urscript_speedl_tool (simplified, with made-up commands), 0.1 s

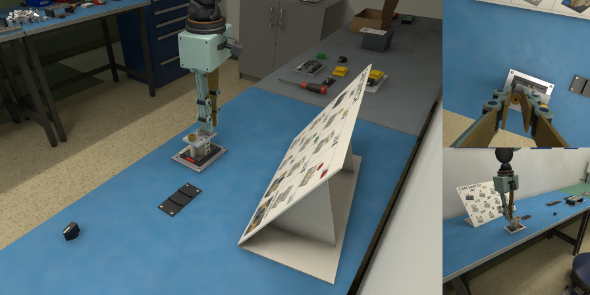R -35 449 735, 0 100 1, -42 1 -91, 20. Base. Camera 553, 0 59 81, 100 1 0

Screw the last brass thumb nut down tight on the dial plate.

speedl(in_tool([-0.001, 0.008, 0.000, 0.03, -0.02, 0.78]), a=5)
rq_move(211)
set_base([0.000, 0.000, 0.00])
